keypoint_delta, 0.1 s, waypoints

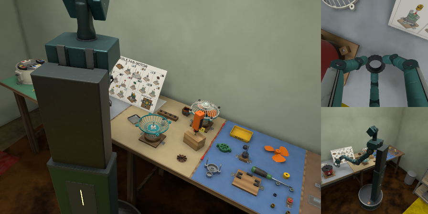R -389 867 1416, -9 94 33, 76 28 -59, 36, tips 0 -25 152, 24 14 152, -23 13 152. Base. Camera 1747, 4 56 83, 100 -7 0

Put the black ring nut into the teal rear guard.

R525464489505494506490487536t500511495i485491493m515492494 B500500500
